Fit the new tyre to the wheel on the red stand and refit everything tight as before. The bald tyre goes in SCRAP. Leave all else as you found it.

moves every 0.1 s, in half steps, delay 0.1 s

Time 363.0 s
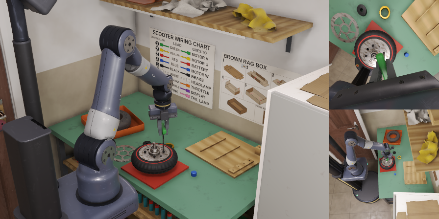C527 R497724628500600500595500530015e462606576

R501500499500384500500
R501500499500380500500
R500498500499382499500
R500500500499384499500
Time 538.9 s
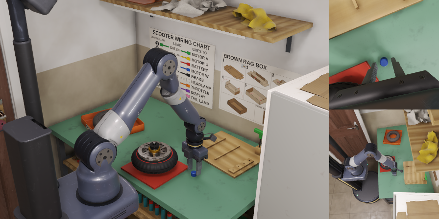C527 R529764615500600499563500422042e496630589

R499514499
R499506499
hold
hold
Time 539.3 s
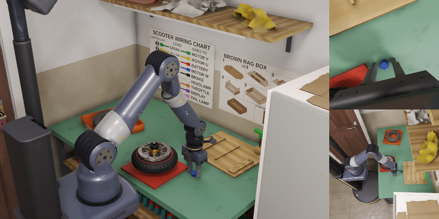C527 R529767616500600500563500422042e497633590

hold
R500498497500502500460
R500498497500502500460
R499498499500500500460
hold
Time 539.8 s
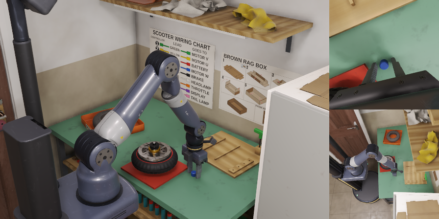C527 R529767615500600500562500422042e497633590

hold
R500500497501500501463
hold
hold
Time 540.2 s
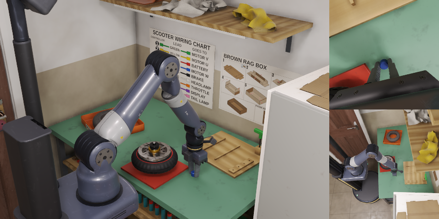C527 R529767615500600500562500422023e497633590

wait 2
R499484499
R497464500
R490438501501496499500
R476418504500492500500
